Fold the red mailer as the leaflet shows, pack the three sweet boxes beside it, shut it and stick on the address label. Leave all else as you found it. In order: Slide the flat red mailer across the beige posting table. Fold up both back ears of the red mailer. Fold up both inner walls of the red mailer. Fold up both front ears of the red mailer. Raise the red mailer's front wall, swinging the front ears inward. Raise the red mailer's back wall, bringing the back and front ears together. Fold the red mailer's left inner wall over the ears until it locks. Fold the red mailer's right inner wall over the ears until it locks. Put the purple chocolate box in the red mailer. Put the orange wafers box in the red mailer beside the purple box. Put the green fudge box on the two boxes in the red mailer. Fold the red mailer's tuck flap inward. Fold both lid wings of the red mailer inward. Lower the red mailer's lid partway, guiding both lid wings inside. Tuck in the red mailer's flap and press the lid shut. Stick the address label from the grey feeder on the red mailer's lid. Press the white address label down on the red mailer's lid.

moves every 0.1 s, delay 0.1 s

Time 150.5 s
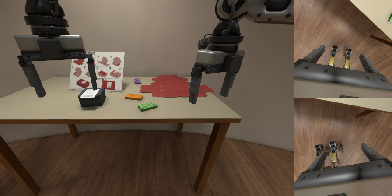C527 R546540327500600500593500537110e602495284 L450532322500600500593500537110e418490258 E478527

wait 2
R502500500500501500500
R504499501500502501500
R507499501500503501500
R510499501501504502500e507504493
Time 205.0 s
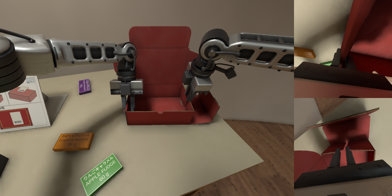C542 R542579339499598520503520402017e607526295 L483590324501590457600499501015e435524297 E490542

L496514501
hold
hold
L498513501
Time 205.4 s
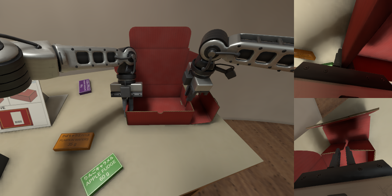C542 R542579340499598520503520402017e607526296 L483591324501590457600500501009e435525297 E490542

hold
hold
hold
L498520501499500500509
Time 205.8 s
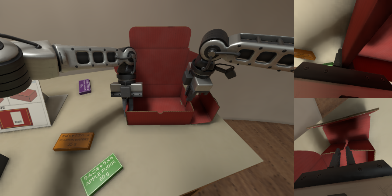C542 R542579340499598520503520402017e607526296 L483591324500590457600500501009e435525297 E490542

L498526501
L498527501498500500509
L498523498494499500510
L498522497491499501504
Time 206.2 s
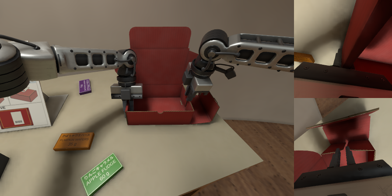C542 R542580340499598520502520402018e607526296 L483593326501593463600499500010e434525297 E490542

L497523496
hold
L497522495
hold
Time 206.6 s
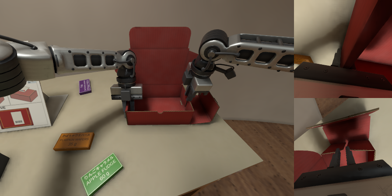C541 R542580340499598520502520402018e607526296 L483594326502594465600499501014e433524297 E490542

L497522495488500502500
hold
hold
L497523494
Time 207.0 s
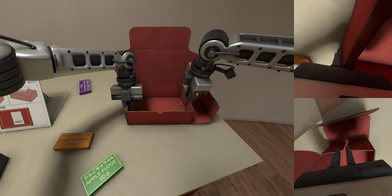C541 R542579340499598520502520402018e607526296 L483594326502594466600498501014e432524297 E490542

L497525494
L497526494
hold
R501513502497500499500
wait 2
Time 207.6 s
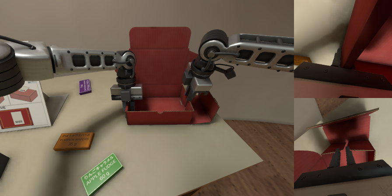C541 R542579340499598521502521402018e607526297 L483594327502594467600498501014e432524297 E490542

L497513493e514512503
L497502493486500502486
L497501494
hold
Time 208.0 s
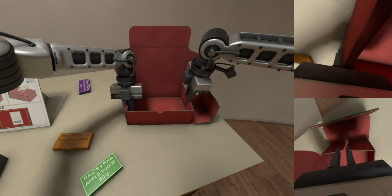C542 R542579340499598520503520402018e606526296 L482593325501593464600499501009e433522296 E490542

hold
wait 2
L498511495491500501509
L498517495
L498519496
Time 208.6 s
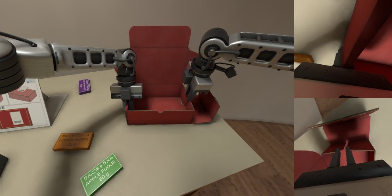C542 R542579340499598520503520402017e606526296 L483593325501593464600499501010e433523296 E490542

L498521496491500500510
L498522496491500500504
L498523495490500501497
L497523495
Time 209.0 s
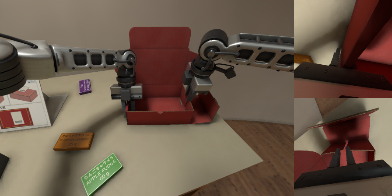C542 R542579340499598520502520402018e606526296 L483593326502594465600498501013e433524297 E490542

hold
L496521494488500502497
L496521494
hold
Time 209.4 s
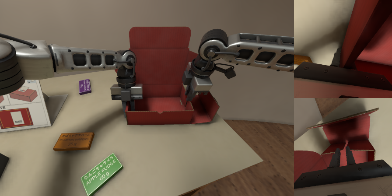C542 R542579340499598520502520402018e606526296 L483594326502594466600498501014e433523297 E490542

hold
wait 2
R504500501e501494498 L497512494
R507488500498500499515 L497505494
R510483495 L497504495
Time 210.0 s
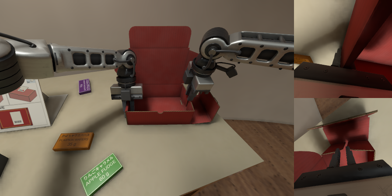C542 R543578339500598519503519402019e606525295 L483593325501593464600499501014e433523296 E490542

R511484489499500500532
R512488486
R512490486500498500522
R511491485500486501500
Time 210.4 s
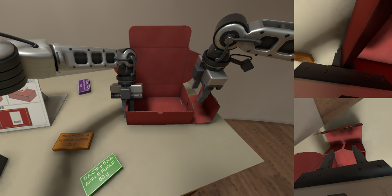C542 R548571334500598518503518402070e610523291 L483592324501592461600499501014e434523296 E490542

R511493485500473501523
R509500485500466500500
R507509487500465500508
R502518492500465501500
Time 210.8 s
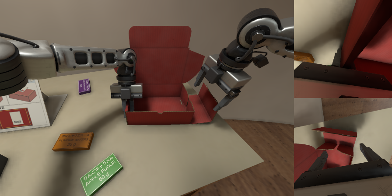C542 R552569327492598517540519410110e617525282 L483592324501592460600499501014e434524296 E490542

R498522497500465501500
R497524499500465501500
R497525500501465501500
R498525500501465501500e499502500
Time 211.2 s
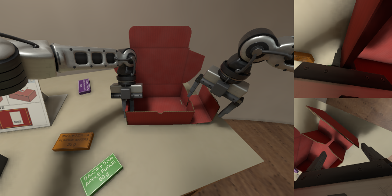C542 R552578325482598511579521442110e620529278 L483592324501592460600499501014e434524296 E490542

R498525500501465500500
R498524500501465500500
R499523499500467500500
R499515500500479501500
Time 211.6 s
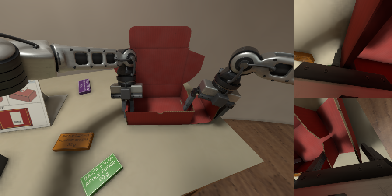C542 R551588325478598502597522489110e620530279 L483592324501592460600499501014e434524296 E490542

hold
R500501501500499500500
hold
hold
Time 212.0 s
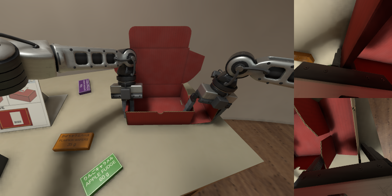C542 R551590324477597500597523501110e619531280 L483592324501592460600499501014e434524296 E490542

hold
R496503501
R491502501
R490491501500500502500
R490479501500500505500
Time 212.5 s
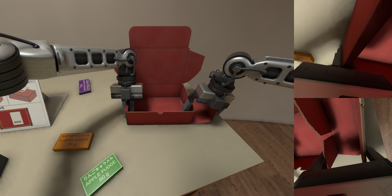C542 R548590324477597500597523501110e618531281 L483592324501592460600499501014e434524296 E490542

R489473501500500509500
R487474501499500512500
R484475501500500516500
R482475501500500518500
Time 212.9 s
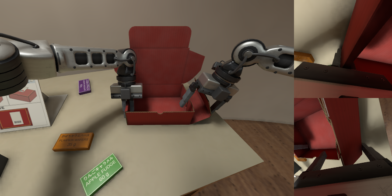C542 R544579324464593499593536500110e619530280 L483592325501592460600499501014e434524296 E490542

R483478501500499519500
R485482502499499519500
R486485502499500519500
R488489502500501518484
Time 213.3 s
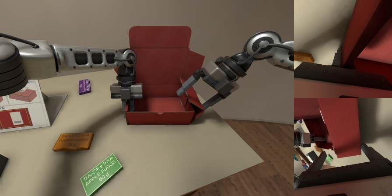C542 R537570324440580499580560501110e621531275 L483592325501592460600499501014e434524296 E490542

R496498501500500511500
R505507501500500504460
R510512501500500501470
R511512501500500500490
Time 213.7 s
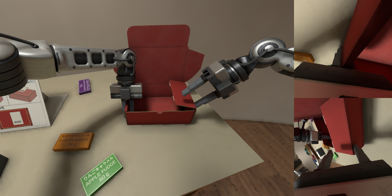C542 R537570324430572499572570501064e623532272 L483592325501592461600499502014e434524296 E490542

R507508501
R502504501499500499500
R498506501499500491500
R496509501500500482496
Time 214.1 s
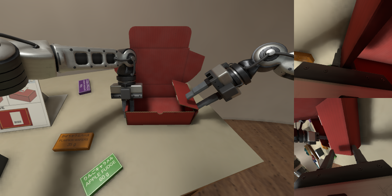C542 R539572324431573499573569500055e624533270 L483592325501592460600499501014e434524296 E490542

R495511501500500478500e487492525
R497512501500500478493e485489527
R498515501499500479500e485491526
R499516501499500481495
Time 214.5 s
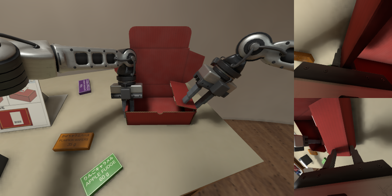C542 R538574324459591500591541501043e618529282 L483592325501592460600500501014e434524297 E490542

R500520501495498485500
R502523501490497488496
R503527501487497490500
R501523502486497492493
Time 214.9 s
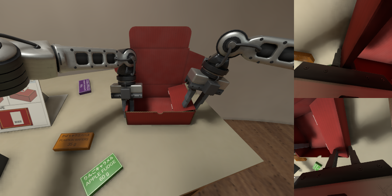C542 R538579324476597490597525501033e613527289 L483592325501592460600500501014e434524297 E490542

R502514501486497490500
R502514501486498487493
R503513501487499486500
R503516501488499488496
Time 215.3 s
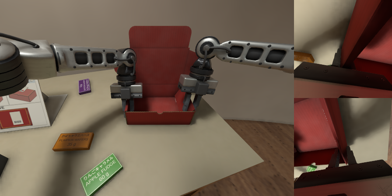C542 R539584324492595471600509501022e604528298 L483592325501592460600499501014e434524296 E490542

R505519501489499492500
R506520501490500496493
R506520500
R504520500497500499485
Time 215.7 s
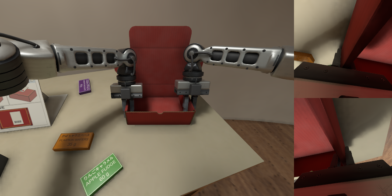C542 R541590324500590457600500501014e596530304 L483592325501592460600499501014e434524296 E490542

R504514500499500499500
hold
hold
hold
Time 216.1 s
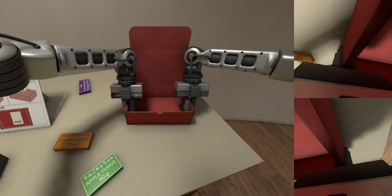C542 R541591325501590457600500501008e597531304 L483592325501592460600500501014e434524297 E490542

hold
hold
hold
R502520500499500500509
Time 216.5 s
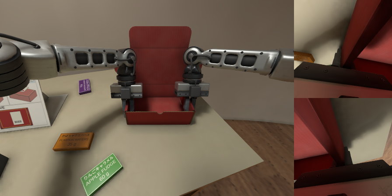C542 R541591325501590457600500501008e596531304 L483592325501592460600500501014e434524297 E490542

R502526500
R502525499497500500509
R502522497493501499510
R502522496491501499504
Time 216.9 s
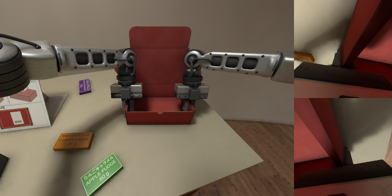C542 R541593326500593464600500502020e598531304 L483592325501592460600500501014e434524297 E490542

R503523495
hold
hold
hold
R503512494 L500504498495500500517
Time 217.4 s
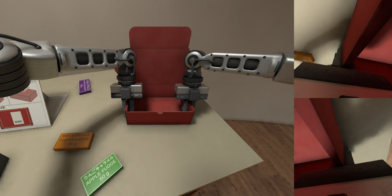C542 R541594327499594467600501501014e598531304 L483592325501592460600500501014e435524297 E490542

R503504493487500498516 L500497498496500500500
R502499494e492499505 L500486499500500501500
R501494496 L500475500504500501500
R500485498496500500500 L500468502507500500500
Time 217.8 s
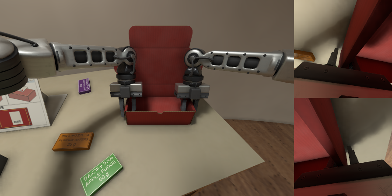C542 R541592325500592462600500501030e598531303 L483590324500591459600500501031e434522296 E490542

R500474500503500500500 L500467502509500500500
R500468501507500500500 L501458502511497501500
R500466501507500500500 L501450501512495502509e493462485
R502460499504500500500e504481494 L501446502513493503500
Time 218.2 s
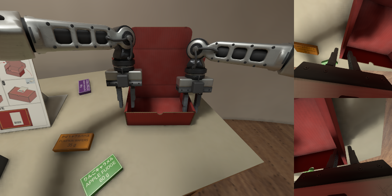C542 R541584325500594465600500501030e599527302 L483575324500596472600501503031e429511292 E490542

R504453497502500500500 L502445502513493504515
R505450497504498500500 L501445503513493503500
R506450497507497501500 L497447505514493503507
R510452494509495501500 L485454514514494503500
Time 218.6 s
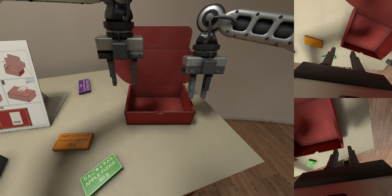C542 R542564324501596471600500502030e601519299 L483551325497600491599504513047e428495285 E490542

R517457490510494500500e515482481 L472464523513494503508e492483485
R527472483511494500500e525490471 L462480532513493503500e486491488
R533488477511495501500 L456492536514493503507e482498492
R530501479511494501500 L454499537514493503500e481502494
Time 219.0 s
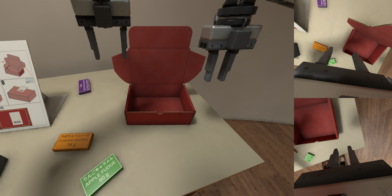C542 R550546319501599486599500510030e608512290 L473535334493599511597504524062e425487278 E490542

R521507486510494501500 L454500537514494503507
R511507494507497500500 L454500537514494503500
L454500537513493503500
R500501500500500500500 L453500537512493503500
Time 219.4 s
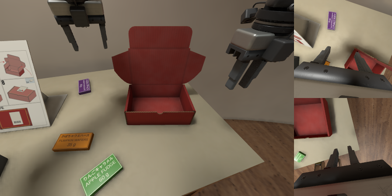C542 R559547313500600501599500517030e618517279 L453534350487595530594502534076e417489276 E490542

L454501536511495503500
L455505535507497502500
L458512532503499501500
L465526527
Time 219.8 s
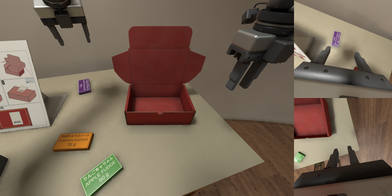C542 R559547313500600501599500517030e618517279 L433535366481589542591500541076e413494278 E490542

L473540520
L482550514e494521508
L488554509
L492555507
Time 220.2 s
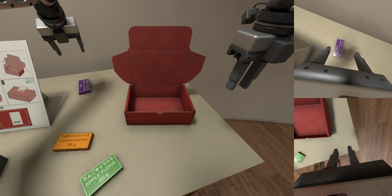C542 R559547313500600501599500517030e618517279 L421550375481588542591500541076e411503282 E490542

L492554506
L494544504
L496531502
L499516501
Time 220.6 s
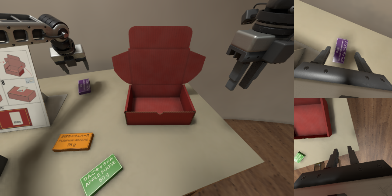C542 R559547313500600501599500517030e618517279 L417573377481588543591500541076e409514285 E490542

hold
hold
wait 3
R500499499 L500499499
L500499498
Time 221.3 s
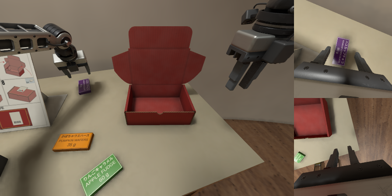C542 R559547313500600501599500517030e618517279 L417576378481588543591500541076e409515285 E490542

hold
hold
hold
L499514501500500500497
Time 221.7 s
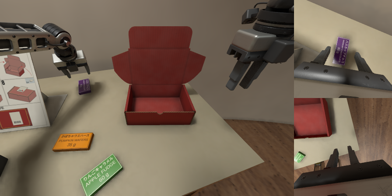C542 R559547313500600501599500517030e618517279 L417576377481588543591500541076e409515285 E490542

L499528501
L498535501500500500497
L498531501500500500497
L499526501500500500497
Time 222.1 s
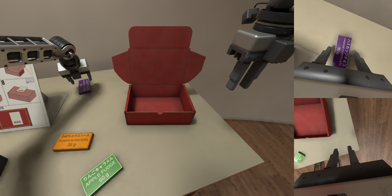C542 R559547313500600501599500517030e618517279 L417587377480588543591500541070e409519286 E490542

L500519501501500500497
L499510500501500500497
hold
hold
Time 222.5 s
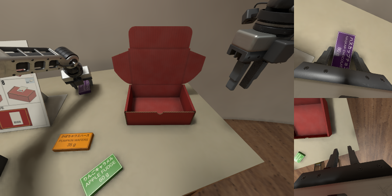C542 R559547313500600501599500517030e618517279 L416593378481588543591500541066e409524287 E490542

L500500500499500500497
hold
L501500500500500500497
hold
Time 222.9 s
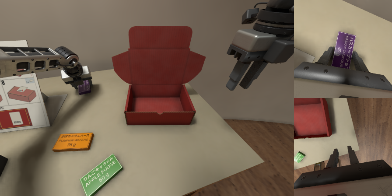C542 R559547313500600501599500517030e618517279 L416594378481588543591500541060e409524287 E490542

L500500500500500500497
hold
L500500500500500500497
hold
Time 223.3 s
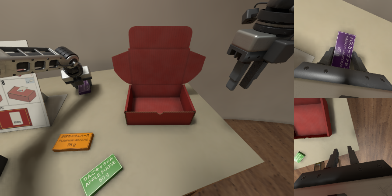C542 R559547313500600501599500517030e618517279 L416594378481588543591500541055e409524287 E490542

L500500500500500500497
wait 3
L500485500
L502472497e497481494
L513468484e492471489
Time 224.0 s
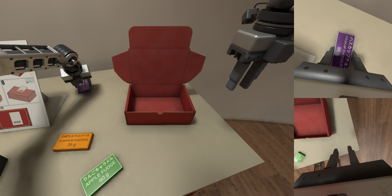C542 R559547313500600500599500517030e618517278 L417590378481588543591500541055e409523287 E490542

L525475469
L531477461
L532478460
L533479461
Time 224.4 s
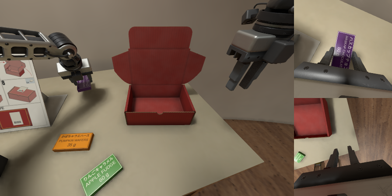C542 R559547313500600501599500517030e618517279 L428578362481588543591500541055e404508280 E490542

L534479461
L535480461e503476488
L537480462e507477490
L538482463500502500500e508479492
